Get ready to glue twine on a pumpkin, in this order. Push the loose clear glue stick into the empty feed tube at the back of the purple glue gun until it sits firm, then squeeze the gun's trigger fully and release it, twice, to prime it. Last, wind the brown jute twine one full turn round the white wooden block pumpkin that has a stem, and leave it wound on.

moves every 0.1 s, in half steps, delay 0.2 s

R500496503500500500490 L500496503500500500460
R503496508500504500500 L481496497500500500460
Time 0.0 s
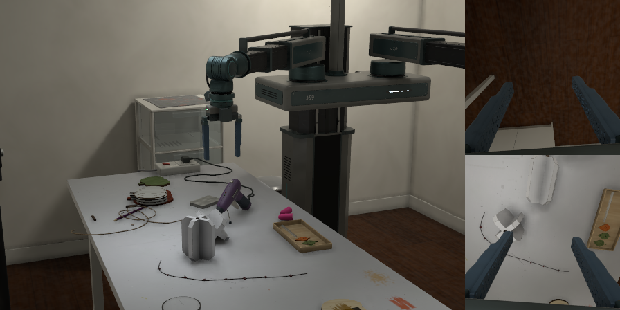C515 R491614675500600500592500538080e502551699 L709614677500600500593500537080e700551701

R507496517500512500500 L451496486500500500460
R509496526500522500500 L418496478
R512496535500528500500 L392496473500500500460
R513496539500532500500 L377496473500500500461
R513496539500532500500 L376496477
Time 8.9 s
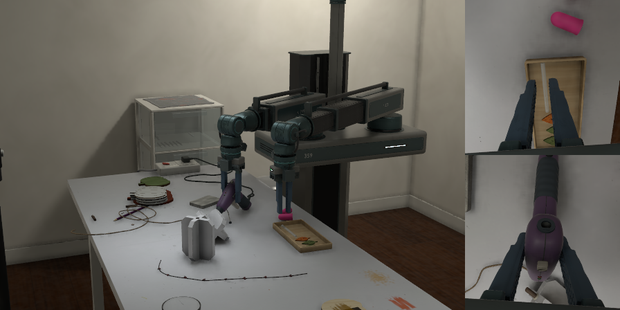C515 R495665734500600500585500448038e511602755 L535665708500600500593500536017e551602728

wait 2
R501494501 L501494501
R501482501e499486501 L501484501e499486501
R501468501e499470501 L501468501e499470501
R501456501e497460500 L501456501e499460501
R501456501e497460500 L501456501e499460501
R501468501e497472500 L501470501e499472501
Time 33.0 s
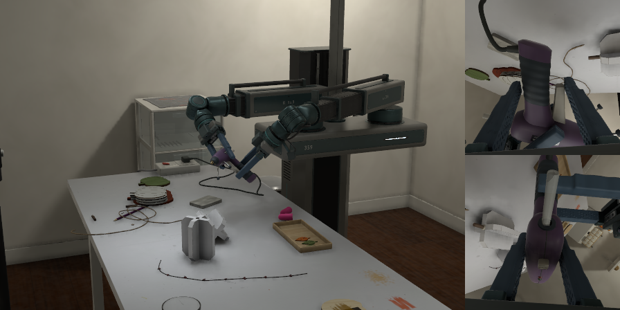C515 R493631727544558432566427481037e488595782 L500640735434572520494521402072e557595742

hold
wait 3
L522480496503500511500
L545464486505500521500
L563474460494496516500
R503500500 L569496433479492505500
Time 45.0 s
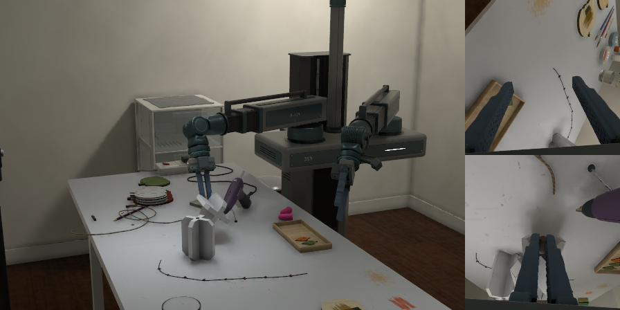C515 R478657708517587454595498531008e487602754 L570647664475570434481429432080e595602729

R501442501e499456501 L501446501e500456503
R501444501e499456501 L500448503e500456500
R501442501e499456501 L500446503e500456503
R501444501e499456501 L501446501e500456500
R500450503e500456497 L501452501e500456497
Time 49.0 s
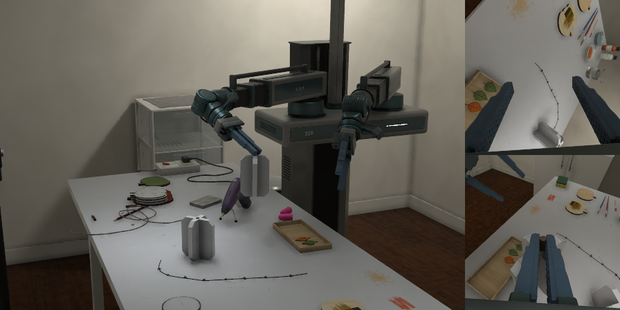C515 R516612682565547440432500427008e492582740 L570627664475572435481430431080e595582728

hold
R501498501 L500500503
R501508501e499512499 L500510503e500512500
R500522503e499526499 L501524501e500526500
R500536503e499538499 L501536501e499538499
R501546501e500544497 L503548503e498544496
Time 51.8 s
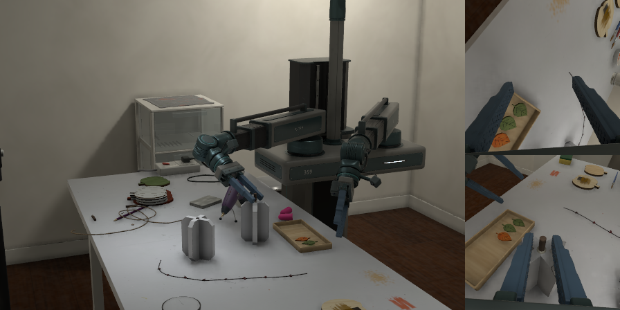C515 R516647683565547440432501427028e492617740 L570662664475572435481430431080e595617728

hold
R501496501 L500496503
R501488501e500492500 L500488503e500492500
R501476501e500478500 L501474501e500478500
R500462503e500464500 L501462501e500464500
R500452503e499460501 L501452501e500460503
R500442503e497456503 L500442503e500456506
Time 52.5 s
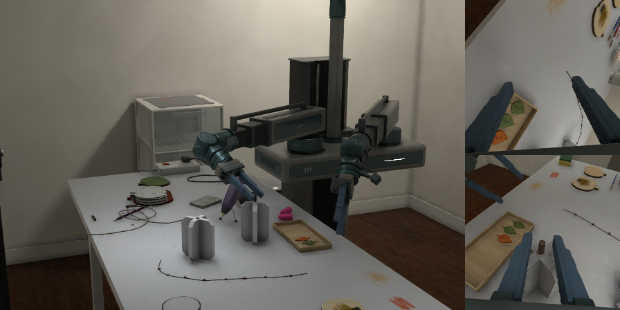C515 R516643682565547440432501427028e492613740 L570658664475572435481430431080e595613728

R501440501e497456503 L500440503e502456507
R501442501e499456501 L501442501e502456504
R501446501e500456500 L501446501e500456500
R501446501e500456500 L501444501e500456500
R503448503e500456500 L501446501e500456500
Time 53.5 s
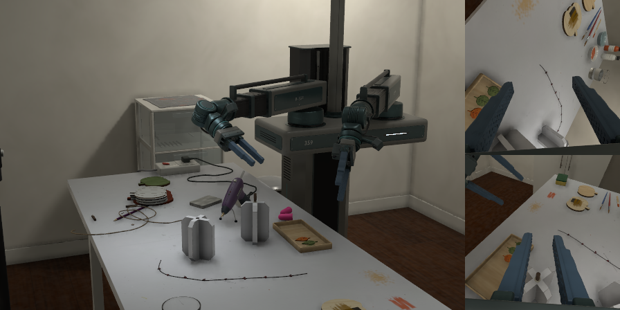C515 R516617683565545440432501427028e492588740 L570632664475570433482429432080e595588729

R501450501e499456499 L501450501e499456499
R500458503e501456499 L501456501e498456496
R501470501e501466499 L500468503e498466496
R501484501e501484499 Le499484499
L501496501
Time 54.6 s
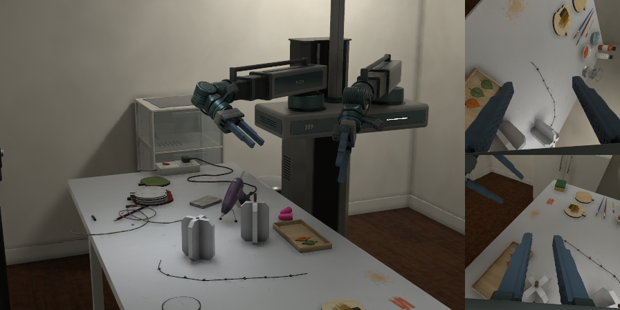C515 R516606683565548440432501427028e491576740 L569621664475572435481431431080e593576728

R411558533540524509500 L391528534520520486500
R404558541542526510500 L386528540522522485500
R405556543540528512500 L385528544520522486460
R403552548539528513500 L388526550520524486463
R402546555539530513500 L388522558522524485500
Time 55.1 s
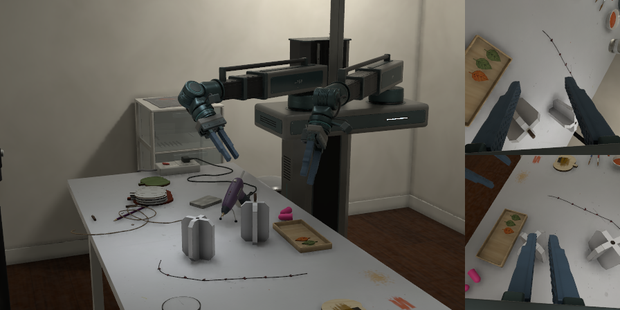C515 R493621690549571449418517445016e480576741 L542629672475584453461446425046e568576723

R401540559537532512500 L391520561522524485500
R404536562536532514500 L393518565520524483500
R407532565536530514500 L398514569519522485500
R409526569533530514500 L402512573519522485500
R408520573532532515500 L404510577518524483500
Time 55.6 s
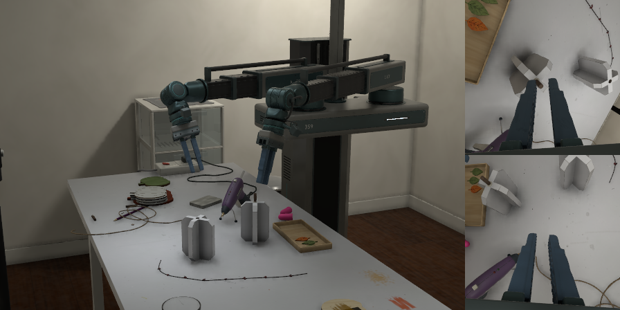C515 R466633705527590466405520478016e468576744 L512636688480595475438468428016e538576724

R411516576532534515500 L407506580518524483500
R411510578532534515500 L408504584519524482500
R416506578529532515500 L415502583516522482500
R439502559522522512500 L437498564512516487500
R461498540516514509500 L463496545508510491500
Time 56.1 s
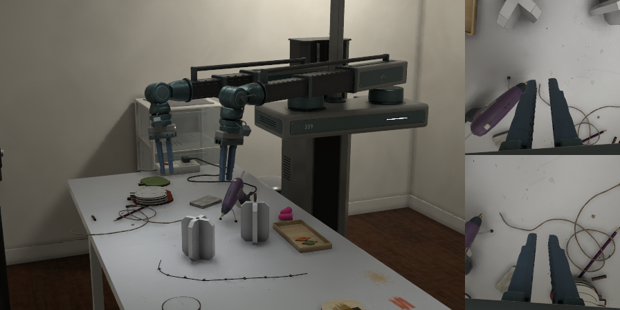C515 R441638725507599490401509513016e457576748 L486639710493600494420491441016e507576731

R476496527510510507500 L476496530505508494500
R487496518506506505500 L487496518
hold
L501496501
hold
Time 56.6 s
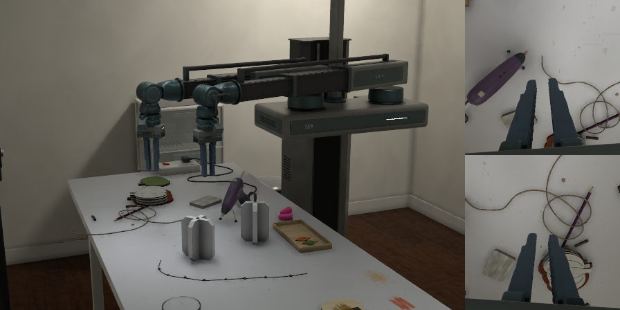C515 R432639734500600500403500525016e454576749 L477639719500600500415500447016e498576734

hold
hold
L501496499
hold
hold
hold
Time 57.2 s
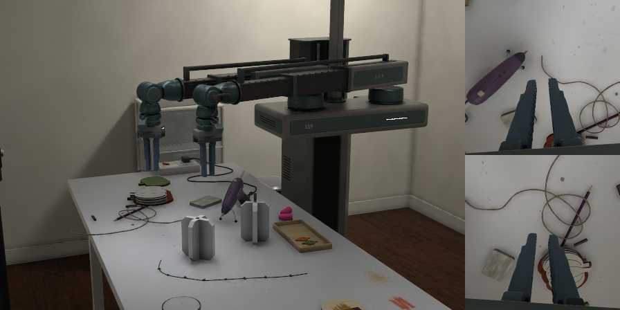C515 R432639734500600500403500524016e454576749 L477639719500600500415500447016e498576734

R501498501 L501500501
R501510501e496516499 L501512501e497516497
R500526500e496532499 L501528501e497532497
R500542500e496540499 L501542501e497540497
R501552501e497544500 L501552501e497544497
R501552501e497544500 L501554501e497544497
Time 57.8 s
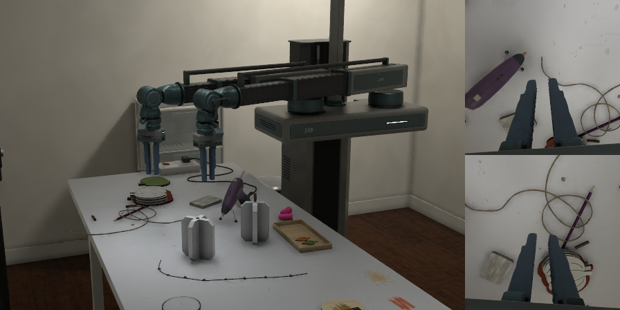C515 R432645734500600500403500524016e454582749 L477645719500600500415500447016e498582734

R501554501e497544500 L501554501e497544497
R501554501e497544500 L500554500e497544497
R501552501e497544500 L500554500e497544497
R501548501e497544500 L501548501e499544499
R501536501e496542499 L501536501e499542499
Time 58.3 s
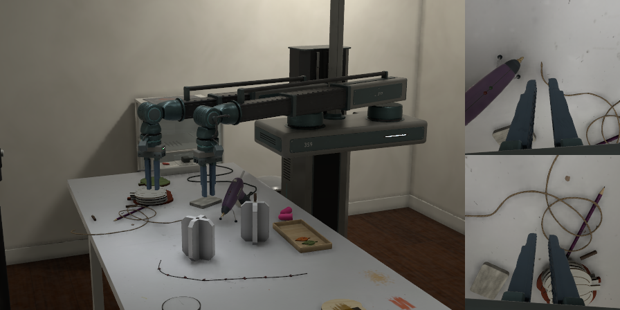C515 R432657734500600500403500524016e454594749 L477657719500600500415500447016e498594734

R501518501e496522499 L501518501e499522499
hold
hold
hold
hold
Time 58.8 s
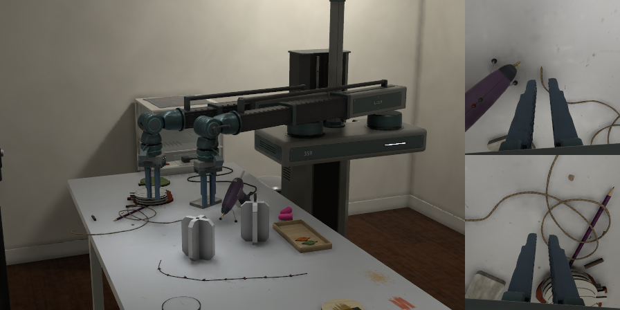C515 R432663734500600500403500524016e454600749 L477663719500600500415500447016e498600734

L500496508500504500500
L501496514500508500500
L502496513
hold
hold
hold
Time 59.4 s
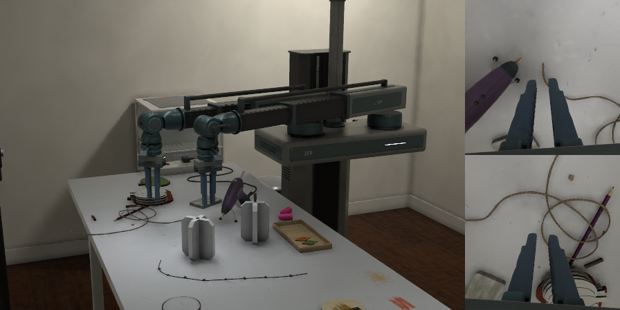C515 R432663734500600500403500524016e454600749 L477663721500600500413500450016e498600736

R501500501 L500500500
R501512501e496516499 L500512500e497516497
R500530500e496532499 L501530501e499532499
R500544500e496542499 L501544501e499542499
R503550500e497546500 L501550501e499546499
R503548500e499544499 L501548501e499544499
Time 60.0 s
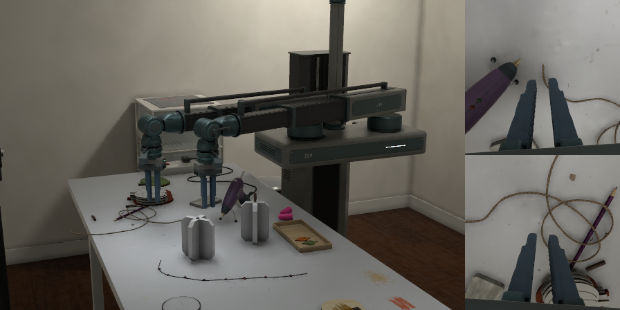C515 R432668734500600500403500524016e454606749 L477668721500600500413500450016e498606736

R501544501e497544500 L501544501e500544497
R501530501e496536499 L501532501e500536497
R501510501
hold
R500496500
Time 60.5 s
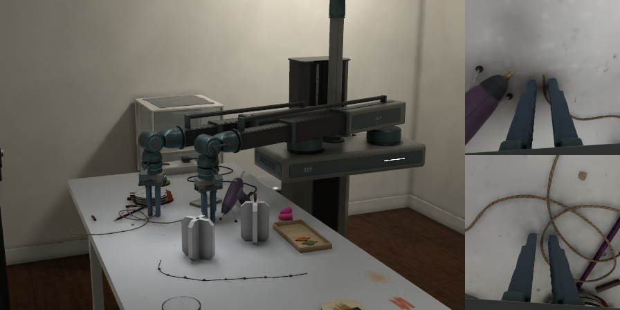C515 R432679734500600500403500524016e454616749 L477679721500600500413500450016e498616736

hold
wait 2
R501496501
R501496501500500500484 L501496501500500500484
hold
hold
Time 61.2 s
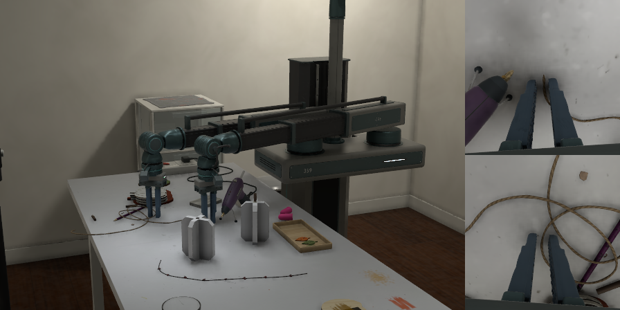C515 R432679734500600500403500524016e454616749 L477679721500600500413500450016e498616736

hold
hold
hold
hold
hold
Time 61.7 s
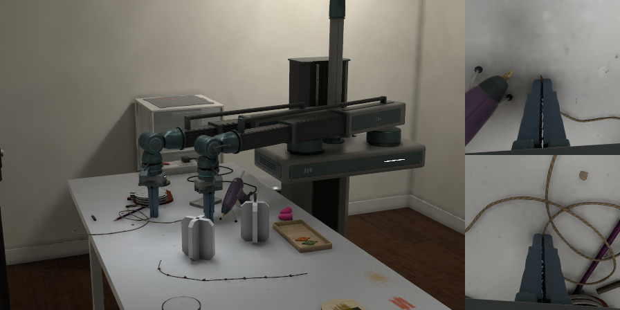C515 R432679734500600500403500524001e454616749 L477679721500600500413500450001e498616736

R501494501
R501488501e499492499 L500488500e499492499
R501478501e499482499 L500478500e499482499
R501466501e499472499 L501466501e499472499
R501456501e499462499 L501458501e499462499
R500448500e499458499 L501448501e499458499
R500440500e499456499 L501440501e499456499
R501438501e499456499 L501438501e499456499
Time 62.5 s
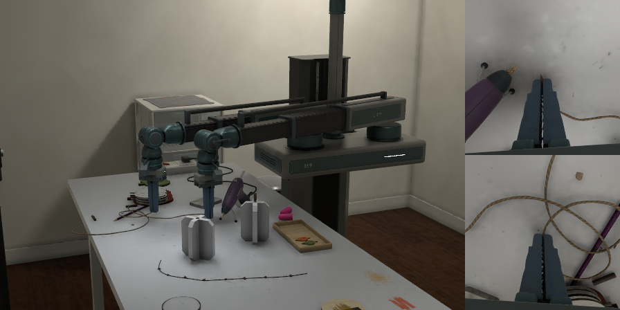C515 R432672734500600500403500524001e454607749 L477672721500600500413500450001e498607736

R501438501e500456500 L501438501e499456499
R501440501e499456499 L501440501e499456499
R501436501e499456499 L500438500e499456499
R501438501e499456499 L500438500e499456499
R503438500e499456499 L501438501e499456499
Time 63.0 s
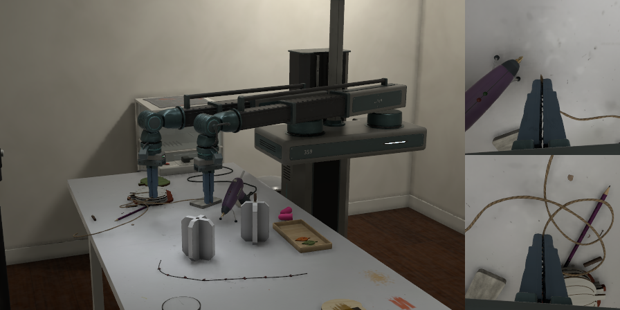C515 R432659734500600500403500524001e454595749 L477659721500600500413500450001e498595736

R503438500e499456499 L501440501e499456499
R501436501e499456499 L501438501e499456499
R500438500e497456500 L501438501e499456499
R500438500e497456500 L503438500e499456499
R501440501e499456499 L503440500e499456499
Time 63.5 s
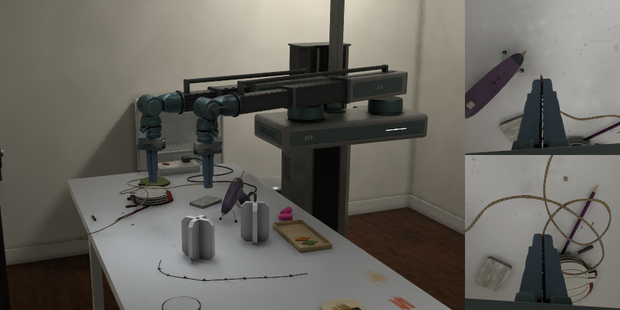C515 R432648734500600500403500524001e454585749 L477648721500600500413500450001e498585736

R501438501e500456500 L501438501e499456499
R501438501e499456499 L501438501e499456499
R501440501e499456499 L501440501e499456499
R501440501e499456499 L501440501e499456499
R501444501e499456499 L501444501e499456499
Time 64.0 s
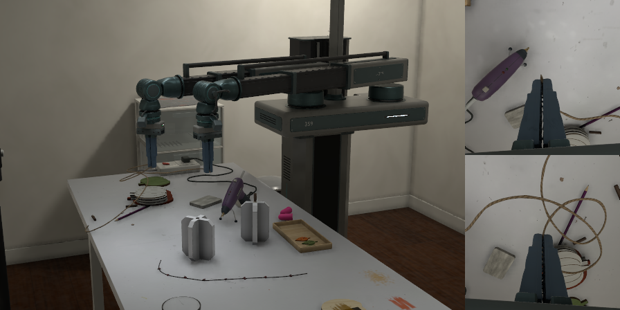C515 R432634734500600500403500524001e454570749 L477634721500600500413500450001e498570736

R501452501e499458499 L501454501e499458499
R501466501e499472499 L501468501e499472499
R501482501e499486499 L500482500e499486499
hold
hold
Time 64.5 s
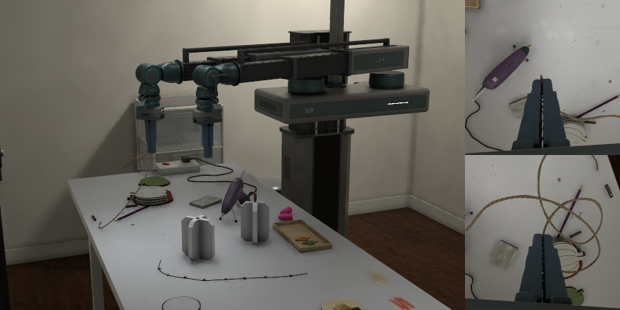C515 R432624734500600500403500524001e454561749 L477624721500600500413500450001e498561736

hold
L503496503
hold
hold
R501486501e499492499 L501488501e499492499
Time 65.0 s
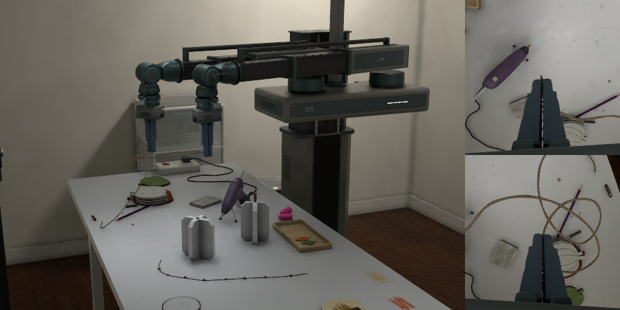C515 R432624734500600500403500524001e454561749 L477624721500600500413500450001e498561736

R501472501e499478499 L501472501e499478499
R501456501e499462499 L501456501e497462497
R503444500e499456499 L501444501e497456497
R503436500e499456499 L501436501e497456497
R501438501e499456499 L501438501e499456499
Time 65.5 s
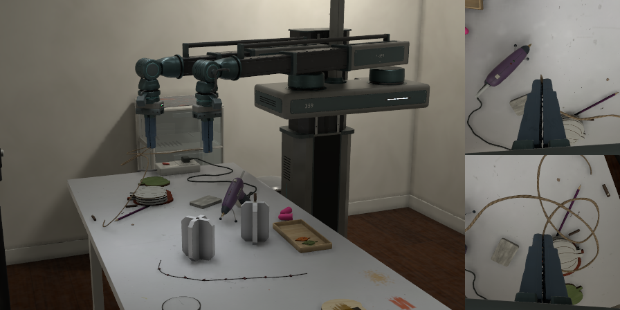C515 R432618734500600500403500524001e454554749 L477618721500600500413500450001e498554736

R501440501e497456500 L501440501e499456499
R501440501e497456500 L501440501e499456499
R501438501e499456499 L501438501e499456499
R501444501e499456499 L501444501e499456499
R501454501e499460499 L501456501e499460499
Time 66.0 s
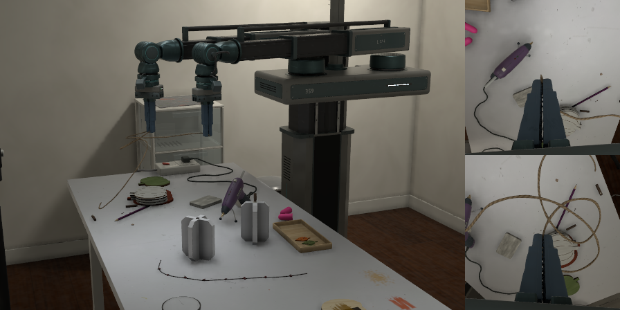C515 R432605734500600500403500524001e454541749 L477605721500600500413500450001e498541736

Re499478499 L503474500e499478499
hold
hold
hold
hold
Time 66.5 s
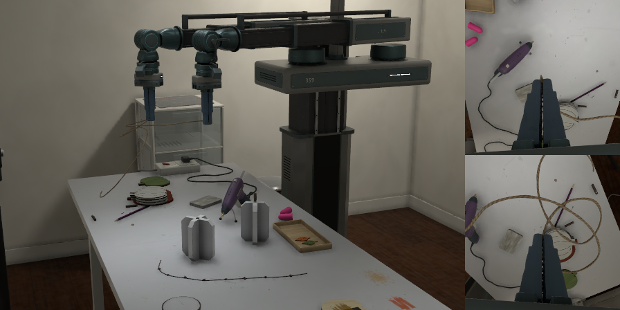C515 R432599734500600500403500524001e454536749 L477599721500600500413500450001e498536736

hold
hold
hold
hold
hold
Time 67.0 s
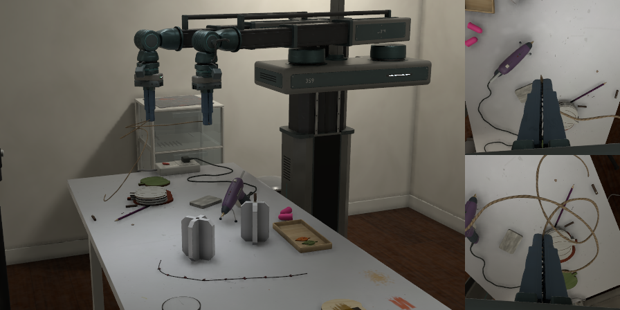C515 R432599734500600500403500524001e454536749 L477599721500600500413500450001e498536736

hold
R489494479500480500500 L515496484500494500500
R474494458500458500500 L529496464500486500500
R460496434500440500500 L545496447500478500500
R455496422500428500500 L555496439500474500500
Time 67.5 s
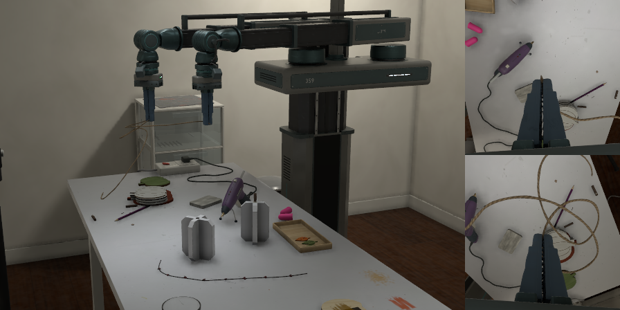C515 R430599731500600500401500514001e451536744 L479599719500600500415500447001e500536733

R453496415499422501500 L559496437500472500500
R456494415497420500500 L560496439500474500500
R463494427499420499500 L551496449500478500500
R473494441500420500500 L542496459499482501500
R479494452499420501500 L534496468499486501500
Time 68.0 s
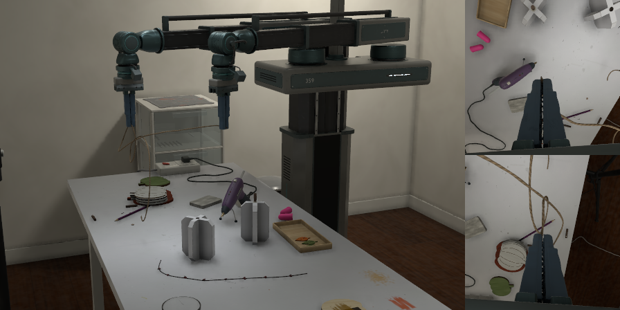C515 R418599709500600500414500448001e437536724 L493599702500600500430500429001e513536718

R484494461499422501500 L529496477499488499500
R486494468499420501500 L524496482499490499500
R490494475500420500500 L523496483500490500500
R495494485500420500500 L523496483500490500500
R497494492500422500500 L523496483500492500500
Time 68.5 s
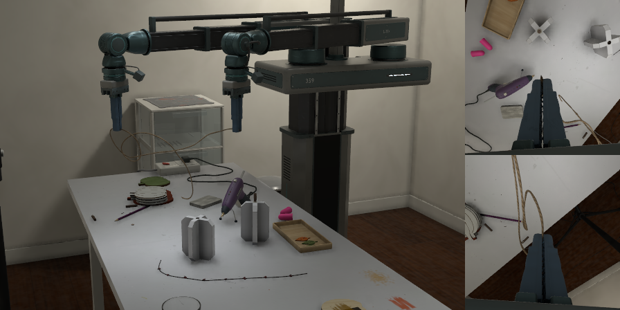C515 R413599698500600500465500406001e433536715 L500599695500600500438500421001e519536713

R497494495499420501500 L523496483500492500500
R498494496500420500500 L523496483500490500500
R498494496500420500500 L524496482500490500500
R498494496500422500500 L524496482500492500500
R500494494500420500500 L523496483500492500500
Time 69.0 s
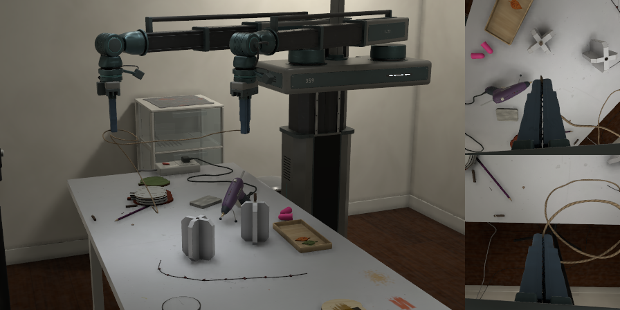C515 R411599694500600500545500411001e431536712 L507599689500600500447500415001e525536708

R500494494500420500500 L522496485500490500500
R497494495500420500500 L523496483500490500500
R497494495499420501500 L526496483500490500500
R498494496499420501500 L526496483500492500500
R500494494500422500500 L525496484500492500500
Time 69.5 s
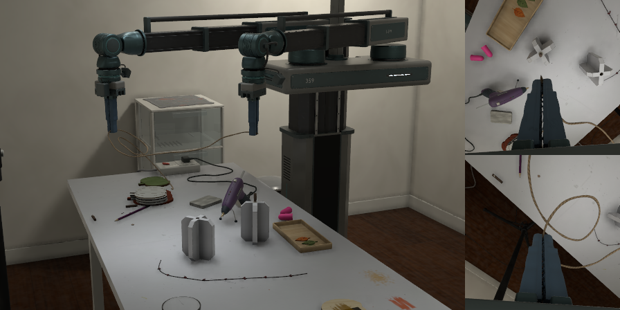C515 R411599692500600500594500465001e430536710 L513599684500600500454500411001e530536703

R500494494500422500500 L523496486499490499500
R498494496500420500500 L525496484499490499500
R498494496500420500500 L525496484499492501500
R500494494500420500500 L525496484499492501500
R500494494500420500500 L526496486500490500500
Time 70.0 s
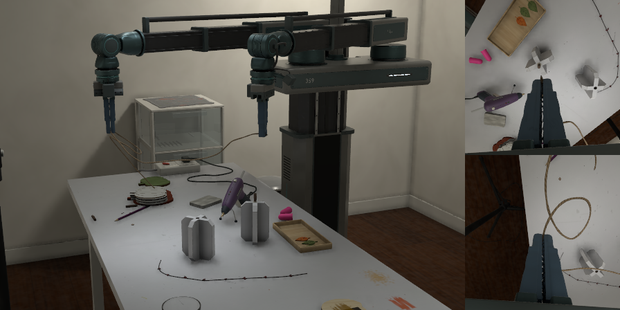C515 R410599691500600500593500537001e430536708 L519599679500600500462500408001e536536699

R497494495499422501500 L526496486500490500500
R497494495499422501500 L526496486500490500500
R500494494500420500500 L526496486500492500500
R500494494500420500500 L525496484500492500500
R498494496500420500500 L526496486500490500500
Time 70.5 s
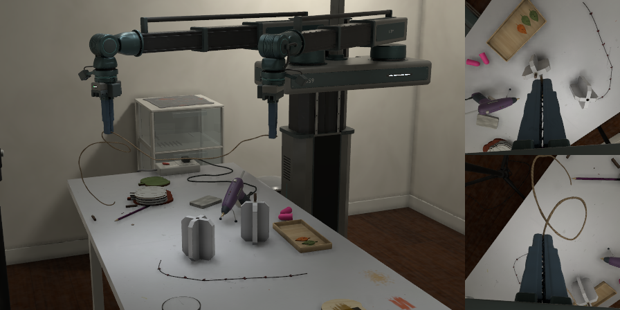C515 R409599689500600500543500590001e429536706 L526599674500600500470500405001e542536695

R498494496500420500500 L526496486500490500500
R500494494500424500500 L525496487500492500500
R498494496499436501500 L519496490500492500500
R499494499499454501500 L515496495
R501494501500476500500 L510496498499498499500
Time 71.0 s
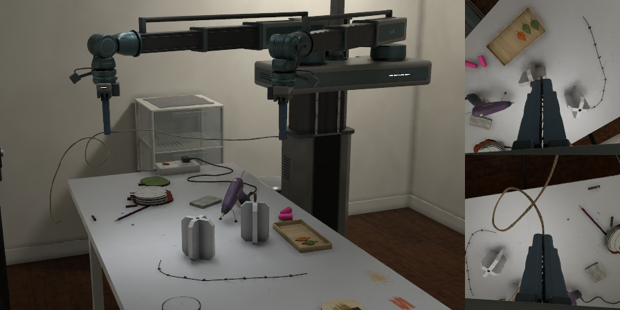C515 R409599686500600500472500596001e428536704 L532599670500600500478500402001e547536691

hold
R500494503
hold
hold
hold
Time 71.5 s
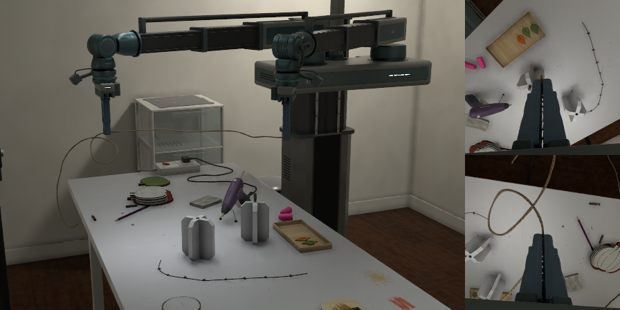C515 R408599686500600500457500591001e428536704 L533599669500600500480500402001e548536691

hold
hold
hold
hold
hold
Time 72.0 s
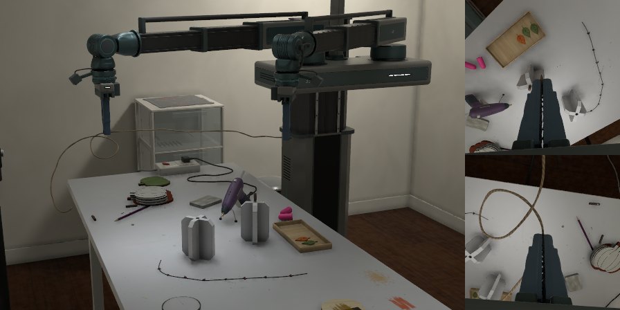C515 R408599686500600500458500591001e428536704 L533599669500600500480500402001e548536691

hold
hold
hold
hold
hold
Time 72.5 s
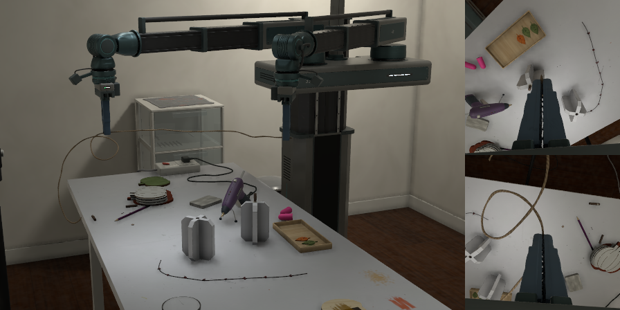C515 R408599686500600500458500591001e428536704 L533599669500600500480500402001e548536691

hold
hold
hold
hold
hold
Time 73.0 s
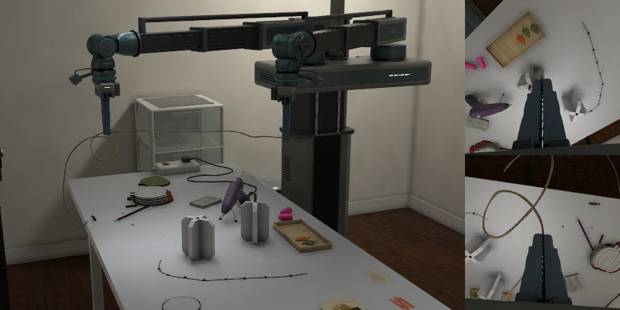C515 R408599686500600500458500591001e428536704 L533599669500600500480500402001e548536691

hold
hold
hold
hold
hold
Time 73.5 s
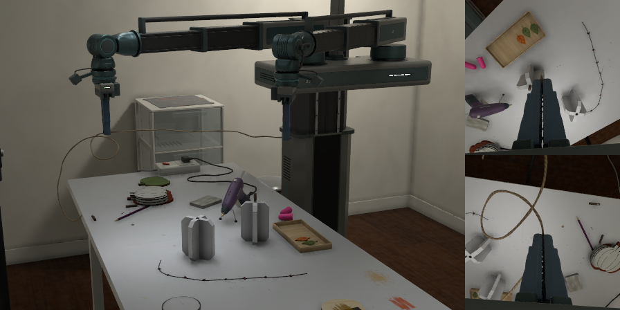C515 R408599686500600500458500591001e428536704 L533599669500600500480500402001e548536691

hold
hold
hold
hold
hold
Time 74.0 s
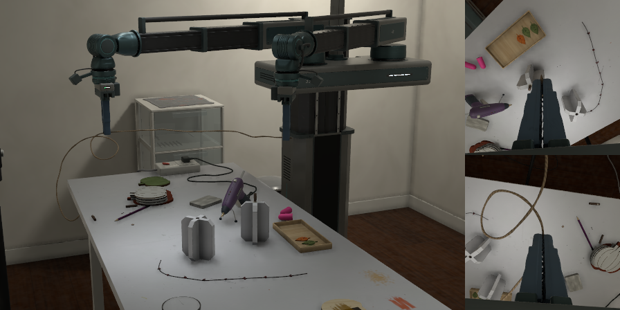C515 R408599686500600500458500591001e428536704 L533599669500600500480500402001e548536691

hold
hold
hold
hold
hold
